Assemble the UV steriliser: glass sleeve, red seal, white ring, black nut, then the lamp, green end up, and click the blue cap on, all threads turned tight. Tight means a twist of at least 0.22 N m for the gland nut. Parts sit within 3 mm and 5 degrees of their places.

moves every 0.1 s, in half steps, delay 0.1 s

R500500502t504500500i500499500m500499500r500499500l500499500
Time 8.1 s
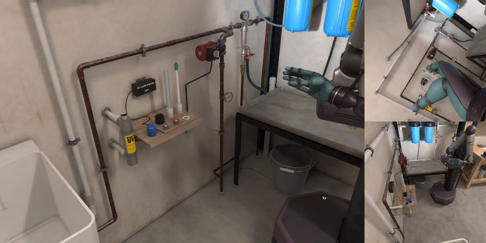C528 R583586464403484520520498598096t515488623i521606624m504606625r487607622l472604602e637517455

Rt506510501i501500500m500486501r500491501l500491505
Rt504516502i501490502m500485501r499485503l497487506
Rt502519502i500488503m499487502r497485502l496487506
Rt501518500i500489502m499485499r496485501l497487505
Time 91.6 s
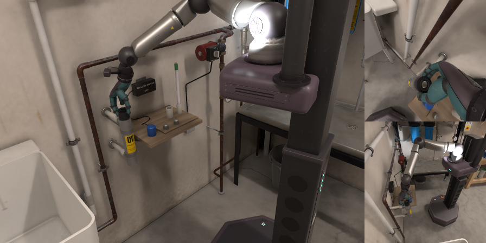C528 R431633513520594472422533553043t514517624i524575626m506575625r490540565l479539559e518531535

R509498502500606500500m499486496r500500497l501500497e469478475
R509498502500620500500t504529492i498484496m499484495r500500497e461482468
R511498501500626500500r500500497l500500498e459490467
R510498500500628498500r500500497l500500498e454500464
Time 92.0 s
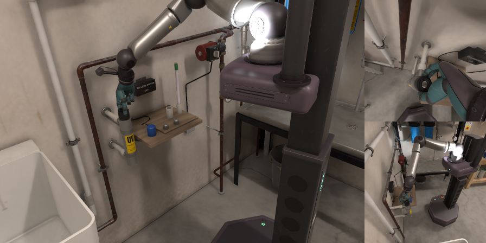C528 R431633513499594466469532589041t514519624i524574625m506575625r490540561l479539556e513526531

R510498498500628498500e457512467
R507498496498628499500r500501497l500501498e457520467
R507498496498628500500e462524470
R507498494498628500500
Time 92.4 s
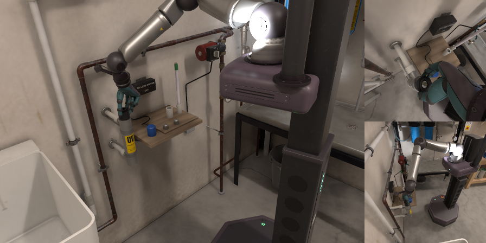C528 R432633513476594476541532585041t514518624i524574625m506575625r491540558l479540553e506526524

R505498495498628500500t505529492i499486497r499501499l500501498
R504498493498628500500
R502498493499628502500
R500498494499628502500t506529492r500501499l500501499
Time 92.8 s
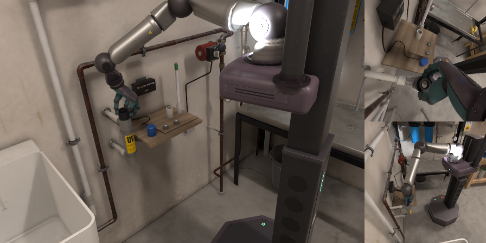C528 R432633513467594500589532532041t514518624i524574625m506574625r490541557l478541551e500531519

R499498496499628502500
R499498496499628502500
R497498497499628502500
R498498499500622502500
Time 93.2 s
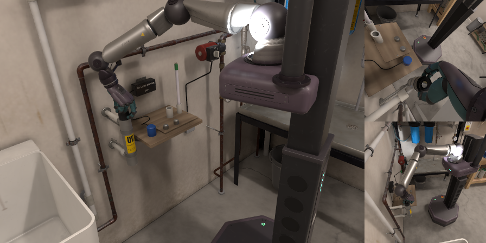C528 R431633512476594524586532460041t514518624i524574625m506574625r490542556l478542551e497537517

R498498499500610502500
R498498500501596504500
R498498500499582504500t510529492i497486497r500501500
R498498500499570504500t513530492
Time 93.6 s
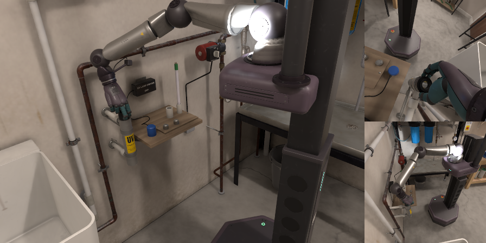C528 R431633512496594534544532416040t509519624i525572625m506575625r490542556l478542551e498540519

R498498500499558504500
R498498500501542504500t516530492
hold
hold
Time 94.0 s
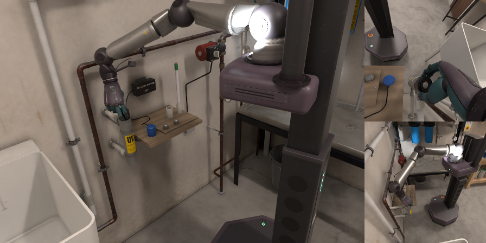C528 R432633512507594533516532407040t513518624i524571625m507575625r490543556l478542550e500540521

hold
Rt510529492i497489497
R498498500t505514498i499495499m499492498
R498498500503504503500t500499500i500501500m500500501
R498498500502506501500t500498500i500502500m500502500
Rt500496500i500504500m500504500
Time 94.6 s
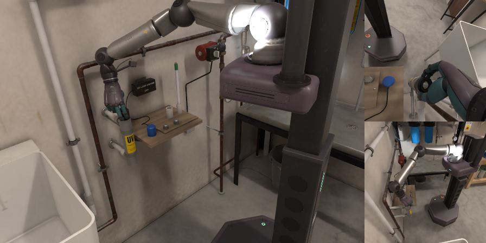C528 R432633512507594533514532406043t513516624i525573625m507576626r490543556l478542550e501540522

R500498502500502502500t501490499i499511500m500510499r500499502l500499502
R502492501t501491500i499512500m500510500r500497504l500499503
R502476501t501495500i499509500m500504500r500498506l501498506
R502458500t501500500i500502500r500499504l501499503
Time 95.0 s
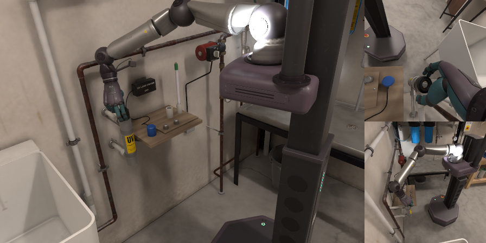C528 R431632512507594533513532406063t514507624i524584625m507586625r490541559l478541553e501539522

R502440500500498500500
R509428502500494498500t500502500r500500502l500500502
R530424513500478494500
R556426527499460488500r500500502
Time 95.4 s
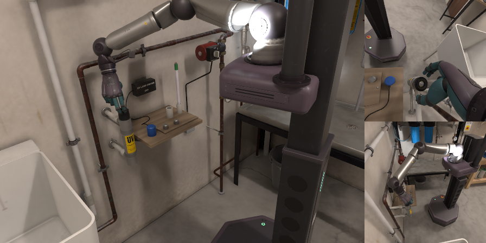C528 R432622512507594533515532407061t515509624i524585625m507585625r490540563l478540556e502534523

R580432540499442480500r500500502l500500502
R597440548500430475500r500500502
R603448557503422472500r500500502
R603454565508418473500l501499501
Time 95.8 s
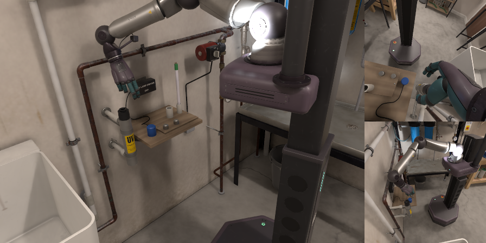C528 R445610520505593536550529418060t515509624i524585625m507585625r490540565l478540559e507525525

R599462574514416474500
R597470581521416476500
R594476586526414479500
R591480591528414481500
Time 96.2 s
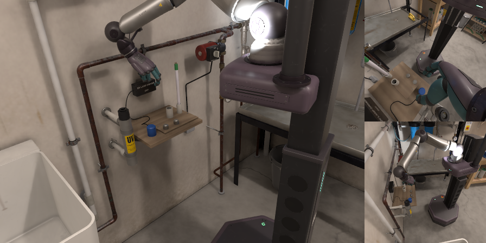C528 R462604533497589545587524457060t515509624i524585625m507585625r490540566l479539560e514515527

R589482593528412481500
R590482595528414481500
R588482596529414483500
R588482596529414484500e584436499
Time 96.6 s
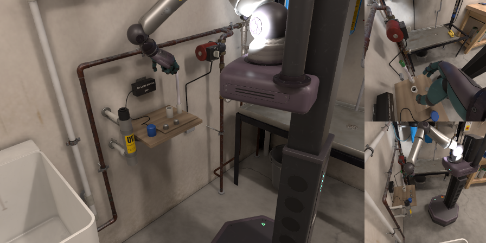C528 R477601550480582554598516511060t515509624i524585625m507585625r490540566l479539560e525502528

R584484590527418485500e586444499
R576486580523426486500e581454496
R558490560517444487500e563466495
R541492539512462491500
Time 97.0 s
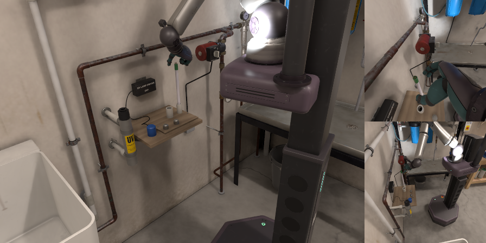C528 R490598566461576552582502558060t515509624i524585625m507585625r490540566l479539560e540491528

R522496521507478496500
R511496510
hold
R502498500
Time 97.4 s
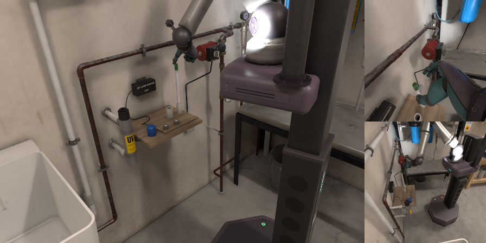C528 R494597570456575550573498568060t515509624i524585625m507585625r490540566l479539560e546488527

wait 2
Rt507510500i497489500m497490500r500495499l502497500
Rm496493502
Rm498486497r500495499l501497501
Rm500486496r500496501l501498502
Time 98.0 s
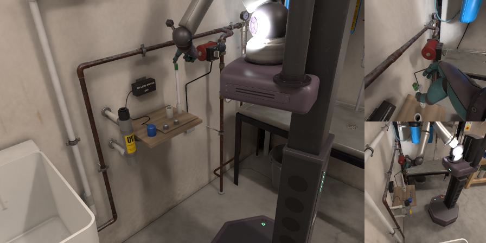C528 R494597570456575550573498568046t520516624i522576625m504578626r490537566l480536560e546488527

Rm501486495
Rm501487494l501499502
Rm501488494
Rm500488493
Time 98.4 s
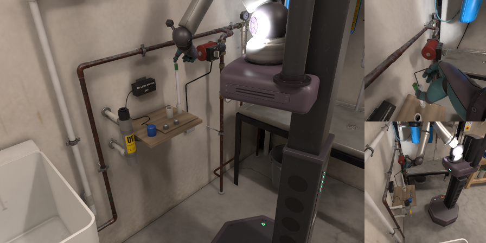C528 R494597570456575550573498568033t522519624i521574625m505562620r491533567l480534561e546488527

Rm500489492
Rm500489492
Rm500490491
Rm500491491
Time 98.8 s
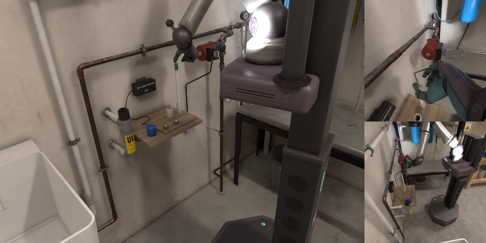C528 R494597570456575550573498568026t522519624i521574625m505547611r491533567l480534562e546488527

Rm500491490
R500502500m501492490
R494514508m501493490
R486528518m501494490
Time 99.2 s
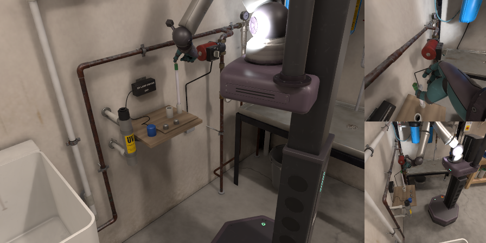C528 R494597570456575550573498568020t522519624i521574625m505535598r491533567l480534562e546488527

R481536523m500496491
R481536521m500499493
R485528516502500500500m500500495
R490518511m500501496
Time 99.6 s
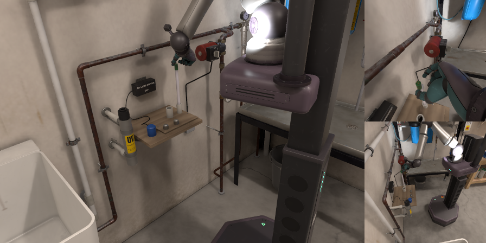C528 R491603574456575550573498568017t522519624i521574625m506529587r491533567l480534562e543494530

R495510505m500501496
R499504502m500501496
Rm500502496
Rm500502496
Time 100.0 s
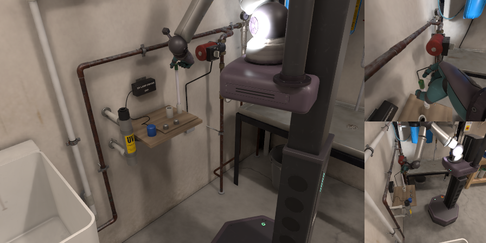C528 R489605576456575550573497568018t522519624i521574625m506531581r491533567l480534562e541497532

Rm500502496
Rm500502496
Rm500502496
Rm500502496
hold
Rt500506501i500492500m500501499
Rt499514501i500493501
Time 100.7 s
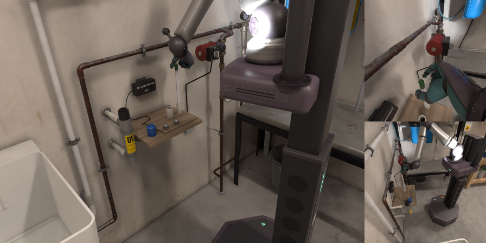C528 R489605576456575550573497568020t522519624i521574625m506535572r491533567l480534562e541497532

Ri500493501
Ri500493500
Ri500492499
hold
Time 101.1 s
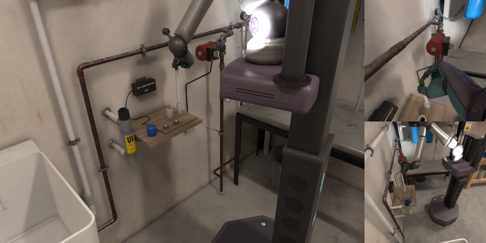C528 R489605576456575550573497568002t521532625i521564626m506536572r491533567l480534562e541497532

Rt500502499i500495499
Rt501503498i500494499
Rt501505497i500493498
Rt501506497i499492498
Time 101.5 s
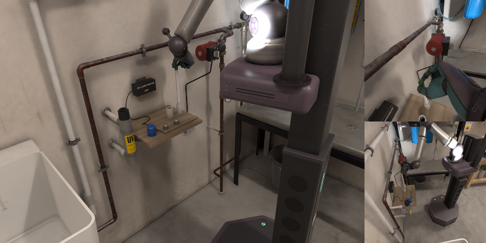C528 R489605576456575550573497568002t521531625i521560626m506536572r491533567l480534562e541497532

Rt501508497i499492497
Rt500510498
hold
hold
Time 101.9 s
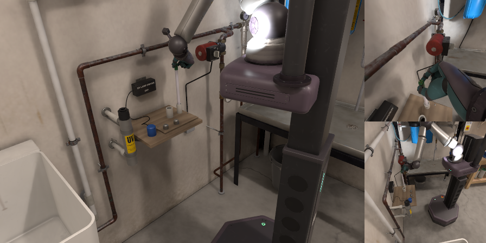C528 R489605576456575550573497568001t521531624i521559625m506536572r491533567l480534562e541497532

R502490500
R502480500
R502466500
R501454498
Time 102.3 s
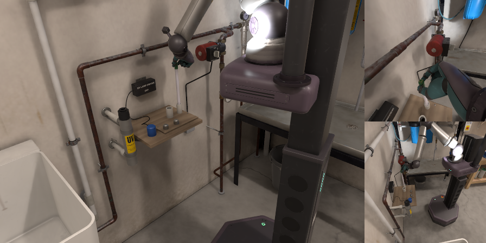C528 R489604576456575550573497568001t521532624i521560625m506536572r491533567l480534562e542496531

R501440498
R499428494e527450468
R491420488e524448465
R483422480
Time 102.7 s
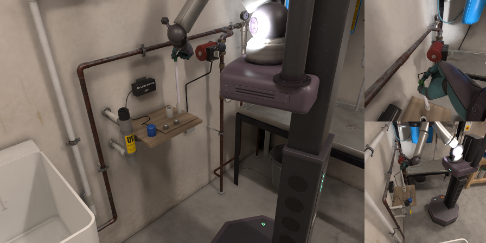C528 R489593575456575550573497568001t521532624i521560625m506536572r491533567l480534562e545489527

R471430468
R460440456
R449450445
R440458435
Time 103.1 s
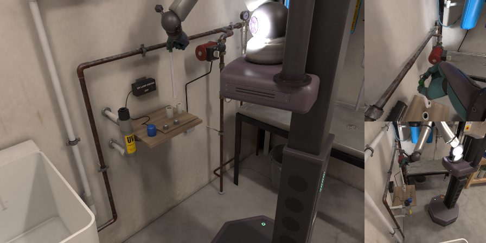C528 R483581569456575550573497568001t521532624i521560625m506536572r491533567l480534562e546481520

R435466428
R432468424
R432470424e455506484
R431472422
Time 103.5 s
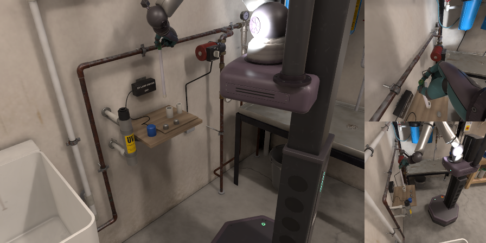C528 R471575557456575550573497568001t521532624i521560625m506536572r491533567l480534562e539479515

R431474422
R429472423
R430472425
R432474424
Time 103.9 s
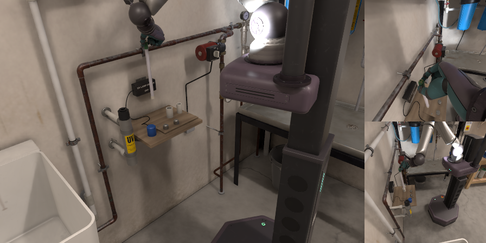C528 R458570543456575550573497568001t521532624i521560625m506536572r491533567l480534562e531480512

R432474424
R432472424
R435472428e445522477
R440476433
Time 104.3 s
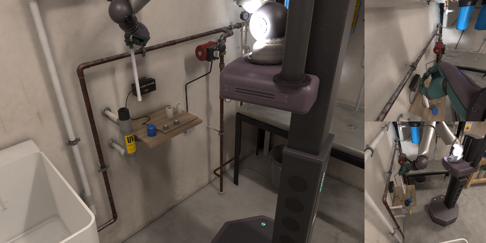C528 R446565530457575550573497568001t521532624i521560625m506536572r491533567l480534562e521483507

R451480442
R460484454
R473486468
R485490481
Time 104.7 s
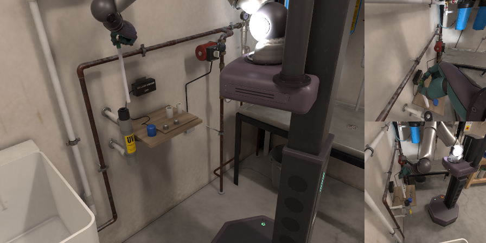C528 R436562520457575550573497568001t521532624i521560625m506536572r491533567l480534562e513486503

R493494489
hold
hold
R502498500
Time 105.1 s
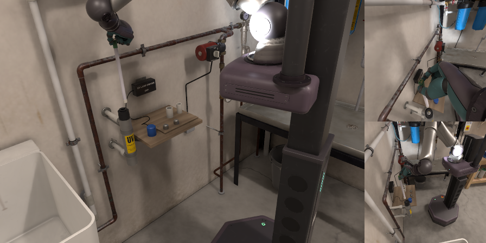C528 R435561518457575550573497568001t521532624i521560625m506536572r491533567l480534562e510487502

hold
hold
hold
hold
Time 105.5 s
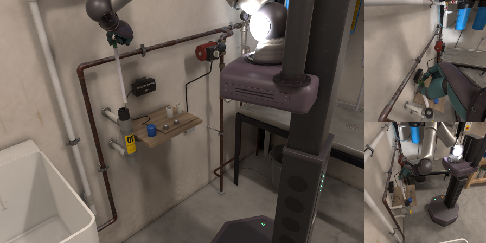C528 R434561518456575550573497568001t521532624i521560625m506536572r491533567l480534562e510487502

hold
R504498501
R505498503
hold
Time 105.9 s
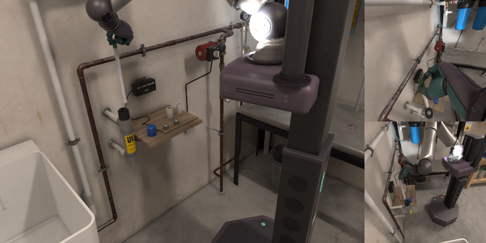C528 R434561518456575550573497568001t521532624i521560625m506536572r491533567l480534562e510487502

hold
hold
R503498495
R502500491
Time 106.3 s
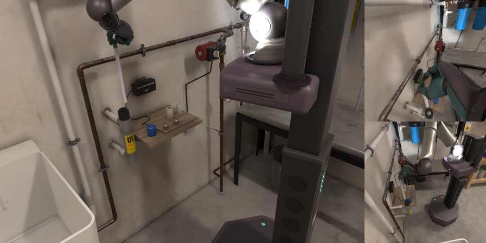C528 R435561518456575550573497568001t521532624i521560625m506536572r491533567l480534562e511487502

R498502484
R497506480
R497508478
R497512480
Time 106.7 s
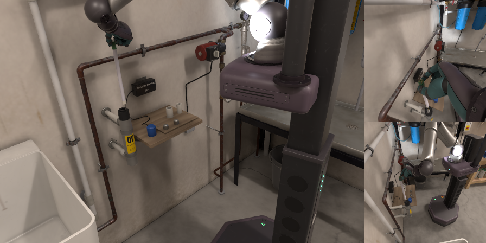C528 R434562515456575550573497568001t521532624i521560625m506536572r491533567l480534562e509487501

R498514482
R499518486
R502520491
R503520495
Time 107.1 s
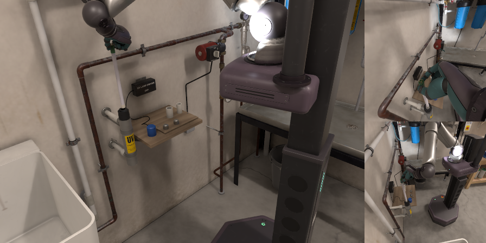C528 R433565512457575550573497568001t521532624i521560625m506536572r491533567l480534562e507489500

R504516499
R504514499
R504510501
R502508501
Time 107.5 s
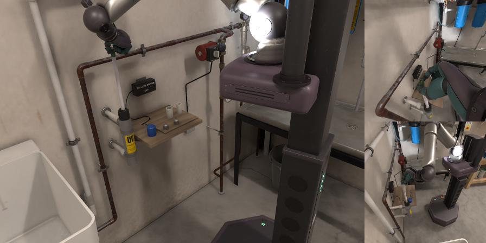C528 R433569511456575550573497568001t521532624i521560625m506536572r491533567l480534562e505491500

hold
hold
hold
R504520499
R504546499
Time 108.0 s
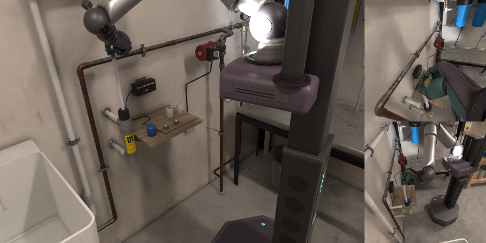C528 R433569512456575550573497568001t521532624i521560625m506536572r491533567l480534562e505491500

R504578499
R504596501
R504606501e462566512
R504610499
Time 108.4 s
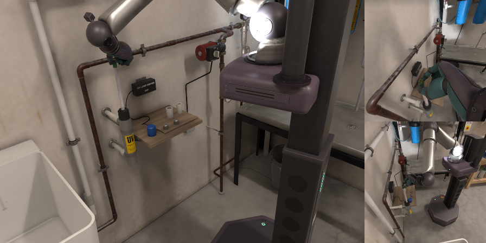C528 R433581511457575550573497568001t521532624i521560625m506536572r491533567l480534562e500497501

R504610499
R504610499
R504610499
R504608501
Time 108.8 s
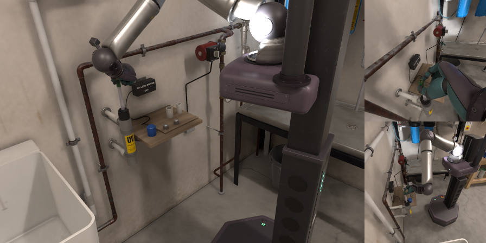C528 R433601511457575551573497568001t521532624i521560625m506536572r491533567l480534562e493510501

R504596501
R504580501
R504558499
R504540499
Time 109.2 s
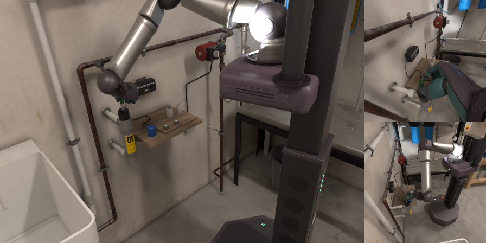C528 R433619511457575551573497568001t521532624i521560625m506536572r491533567l480534562e488522500

R504528499
R502522501
R502514501
hold
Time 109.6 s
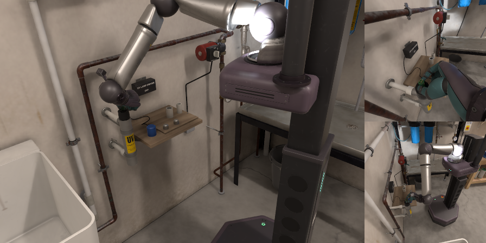C528 R433626511456575551573497568001t521532625i521560625m506536572r491533567l480534562e486527499

hold
Rt500502501i500499500
Rt500503501
Rt505485500i500507500
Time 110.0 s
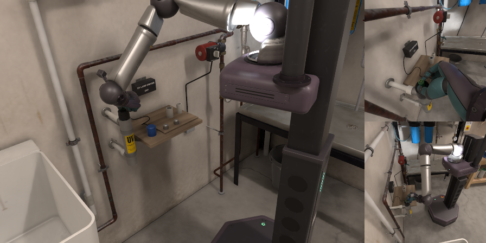C528 R433626511456574550573497568001t521532625i521560626m506536572r491533567l480534562e486528499

Rt508487498i499507500
Rt508490497
Rt499493499i500507500
Rt494498500i501507499
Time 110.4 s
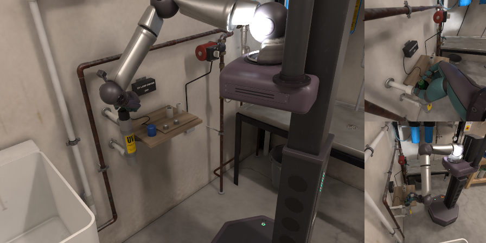C528 R433627511456575550573497568016t529520624i520567626m506536572r491533567l480534562e486528499

Rt493499501
Rt496501501
hold
Rt499501500
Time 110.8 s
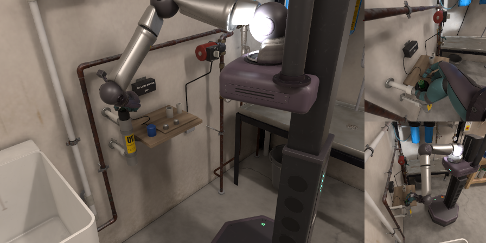C528 R433627511456575550573497568022t522518625i521574625m506536572r491533567l480534562e486528499

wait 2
R512484491
R522470480500498500500
R539458476500494500500
R554460484498488500500
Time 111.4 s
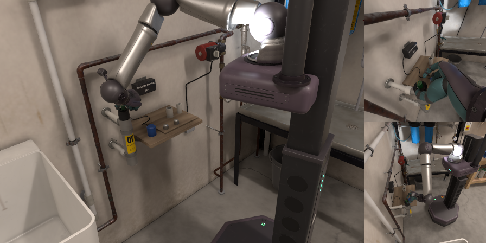C528 R435624509456575550573497569021t521519624i521574625m506536572r491533567l480534562e487526499

R568488508498478500500e532460535
R575522535498468500500
R576560549498464499500
R572580550496462499500
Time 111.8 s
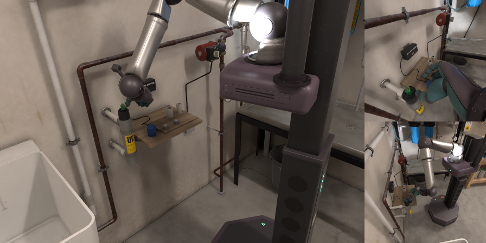C528 R446623511449575543562497579021t521519624i521574625m506536572r491533567l480534562e492518505

R569594547496464499500
R567596547496466499500
R565594546498468499500
R560586541498470499500
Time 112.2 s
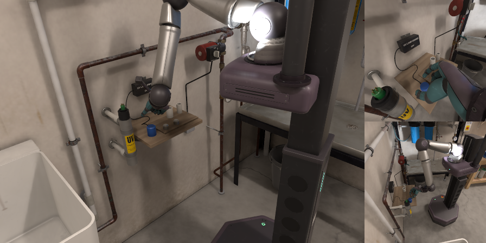C528 R457640519442576529543499590021t521519624i521574625m506536572r491533567l480534562e495523512

R547566532498476500500
R533544523498484500500e515534525
R517524512
R510510506500496500500
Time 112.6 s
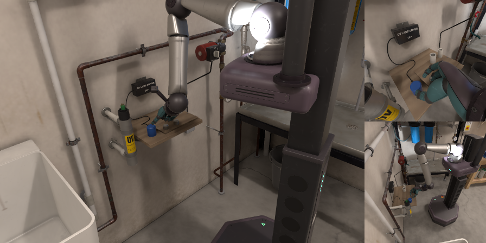C528 R465651524439576520530500595021t521519624i521574625m506536572r491533567l480534562e497532517

hold
hold
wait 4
R500500498
hold
